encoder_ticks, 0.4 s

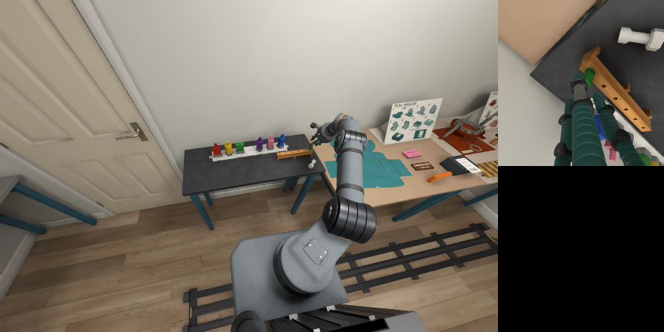R joints 62 -32 79 37 8 49 34, 719 -384 121, 46 2 -89, -89 -3 -46, 36. Torso joints 876. Base. Head -9 52. Camera 14 157 883, 61 -10 -79, -16 -99 0
2748,1680,2947,2467,2134,2609,2430,36,876,0,0,2048,1942,2641

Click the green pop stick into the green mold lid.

2705,1728,2992,2428,2140,2604,2422,36,876,0,0,2048,1941,2640
